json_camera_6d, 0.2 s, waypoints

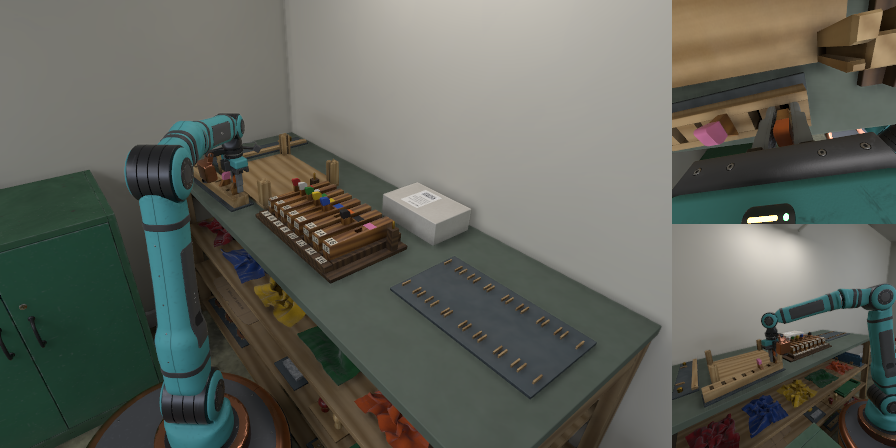R -348 -130 1561, 1 86 51, 63 39 -67, 20. Base. Camera 1610, -1 -86 -51
{"arm": {"position": [-0.348, -0.130, 1.561], "rotation": [0.779, -0.331, 0.532, 0.627, 0.393, -0.673], "gripper": 0.020}, "base": [0.000, 0.000, 0.000]}

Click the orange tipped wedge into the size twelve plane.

{"arm": {"position": [-0.350, -0.149, 1.546], "rotation": [0.779, -0.331, 0.532, 0.627, 0.393, -0.673], "gripper": 0.020}, "base": [0.000, 0.000, 0.000]}
